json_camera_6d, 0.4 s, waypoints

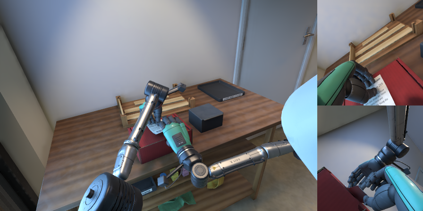R 22 89 660, -21 -10 97, -37 -91 -17, 19, tips 13 30 125, 21 64 126, 4 64 125, -12 64 122, -27 67 109. L -9 67 743, 13 84 53, 40 44 -80, 9, tips 16 -34 125, 22 -59 126, 4 -58 125, -12 -59 122, -27 -61 109. Base. Camera 507, -10 -87 -48
{"right": {"position": [0.022, 0.089, 0.660], "rotation": [-0.905, 0.395, -0.159, -0.369, -0.914, -0.171], "gripper": 0.019, "thumb": [0.013, 0.030, 0.125], "index": [0.021, 0.064, 0.126], "middle": [0.004, 0.064, 0.125], "ring": [-0.012, 0.064, 0.122], "little": [-0.027, 0.067, 0.109]}, "left": {"position": [-0.009, 0.067, 0.743], "rotation": [0.906, -0.319, 0.278, 0.402, 0.442, -0.802], "gripper": 0.009, "thumb": [0.016, -0.034, 0.125], "index": [0.022, -0.059, 0.126], "middle": [0.004, -0.058, 0.125], "ring": [-0.012, -0.059, 0.122], "little": [-0.027, -0.061, 0.109]}, "base": [0.000, 0.000, 0.000]}

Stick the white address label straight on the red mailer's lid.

{"right": {"position": [0.027, 0.095, 0.650], "rotation": [-0.905, 0.395, -0.159, -0.370, -0.914, -0.169], "gripper": 0.019, "thumb": [0.014, 0.030, 0.125], "index": [0.021, 0.064, 0.126], "middle": [0.004, 0.064, 0.125], "ring": [-0.012, 0.064, 0.122], "little": [-0.027, 0.067, 0.109]}, "left": {"position": [-0.009, 0.072, 0.746], "rotation": [0.906, -0.318, 0.281, 0.402, 0.436, -0.805], "gripper": 0.011, "thumb": [0.015, -0.035, 0.125], "index": [0.022, -0.058, 0.126], "middle": [0.004, -0.063, 0.126], "ring": [-0.013, -0.058, 0.122], "little": [-0.027, -0.061, 0.109]}, "base": [0.000, 0.000, 0.000]}
